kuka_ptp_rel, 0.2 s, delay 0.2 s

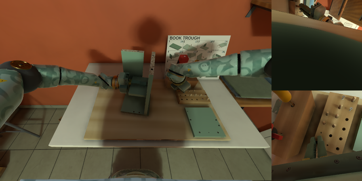R joints 103 29 -125 90 -141 90 -75, 563 -276 83, 28 -46 -85, -87 -49 -2, 6. L joints 92 21 -126 73 18 67 114, 494 -39 181, -16 -99 0, -1 1 100, 15. Torso joints 324. Base. Head 0 50. Camera 149 0 556, 64 0 -77, 0 -100 0

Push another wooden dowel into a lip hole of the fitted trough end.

R: PTP_REL {A1 2.18, A2 0.69, A3 -0.81, A4 8.22, A5 -2.33, A6 1.08, A7 2.02}
R: GRIP(0.2)
L: PTP_REL {A1 -0.08, A2 -0.06, A3 0.01, A4 -0.14, A5 -0.04, A6 0.07, A7 -0.02}
L: GRIP(0.5)
